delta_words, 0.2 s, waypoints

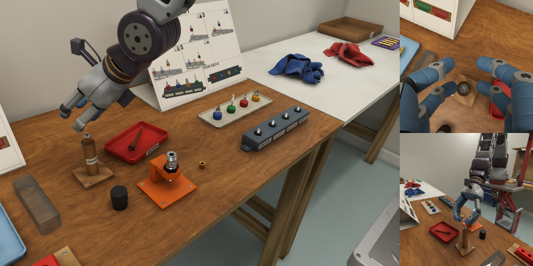R -216 341 535, -60 77 22, 33 -1 94, 26, tips 19 -21 146, 18 20 146, -18 21 146, -18 -21 146. Camera 500, 4 57 82, 100 -8 0

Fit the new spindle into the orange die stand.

R left 2 down 4 near 2 cw 1 tipleft 1t500500500i500500500m500500500r500500500
